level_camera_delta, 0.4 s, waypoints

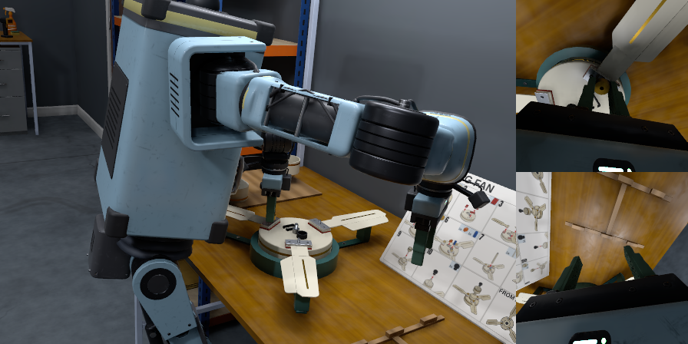R 349 462 909, 0 100 0, -49 0 -87, 74. L 70 566 1262, 0 100 0, 13 0 99, 23. Base. Camera 668, 2 34 94, 100 -6 0

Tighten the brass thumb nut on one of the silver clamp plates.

R500500500 L499501498500612500488 B500500500
